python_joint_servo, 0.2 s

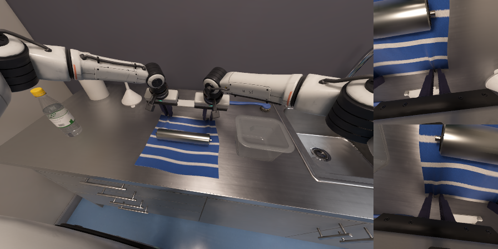R joints 96 1 -109 61 -95 65 -120, 633 14 927, 38 2 -92, -6 100 0, 22. L joints 106 32 -122 84 88 -55 57, 624 212 927, 38 2 -93, -5 100 0, 13. Torso joints 378. Base. Camera 149 17 1349, 69 15 -71, 21 -98 0
right.servo_j([1.675, 0.018, -1.896, 1.058, -1.662, 1.127, -2.092])
right.gripper.move(0.022)
left.servo_j([1.856, 0.561, -2.134, 1.466, 1.529, -0.964, 0.996])
left.gripper.move(0.013)
torso.move(0.378)
base.move(0.000, 0.000, 0.000)

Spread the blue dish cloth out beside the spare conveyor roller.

right.servo_j([1.667, 0.006, -1.894, 1.038, -1.655, 1.131, -2.103])
right.gripper.move(0.012)
left.servo_j([1.849, 0.556, -2.133, 1.460, 1.530, -0.964, 0.996])
left.gripper.move(0.008)
